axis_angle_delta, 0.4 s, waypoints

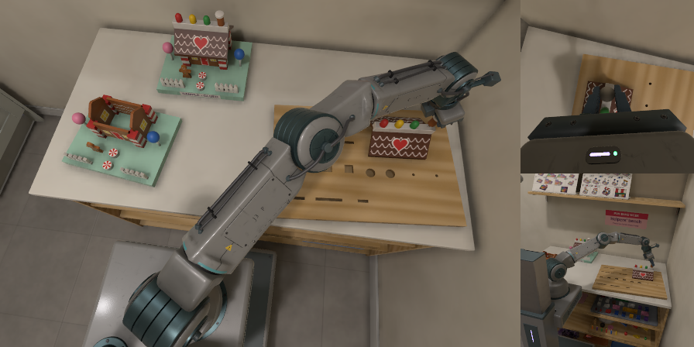R 607 -585 143, 16 -44 -88, -94 -33 0, 25. Base. Camera 144 -149 797, 34 5 -94, 13 -99 0

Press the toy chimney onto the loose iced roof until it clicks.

position: -0.1 0.0 -0.4; rotation: 0.18 -0.98 -0.04 0.1; gripper: 0.0
base: 0.0 0.0 0.0
